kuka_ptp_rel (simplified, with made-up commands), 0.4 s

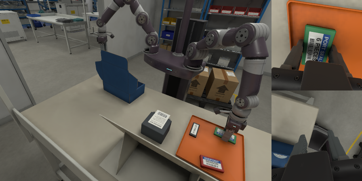R joints 50 32 -6 110 0 44 0, 316 -493 201, 0 0 -100, -77 -64 0, 48. L joints 61 51 8 103 -1 18 40, 255 536 18, 0 1 -100, 98 17 0, 58. Torso joints 730. Base. Camera 935 525 592, -59 -58 -56, -72 69 4

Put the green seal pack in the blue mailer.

R: PTP_REL {A1 -0.06, A2 -0.01, A3 -0.01, A4 0.00, A5 -0.03, A6 0.02, A7 0.08}
L: PTP_REL {A1 -5.17, A2 -10.40, A3 1.56, A4 9.99, A5 -0.54, A6 -1.04, A7 1.44}
L: GRIP(52.3)
